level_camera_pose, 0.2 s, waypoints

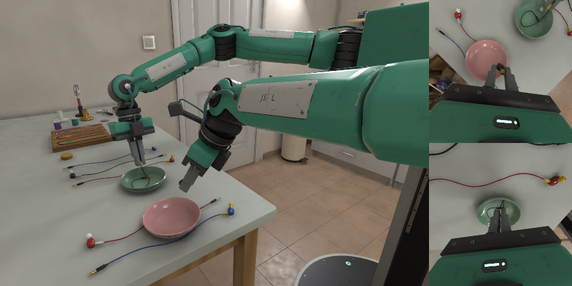R -221 305 630, 16 97 -20, 75 1 66, 4. L -61 273 456, -46 87 17, 32 -1 95, 19. Camera 358, 0 37 93, 100 1 0
R445576407516597480575501566004 L485568364454587517532499595019

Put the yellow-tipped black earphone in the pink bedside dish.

R447579399515597480576502566000 L485568364454587517532499595000
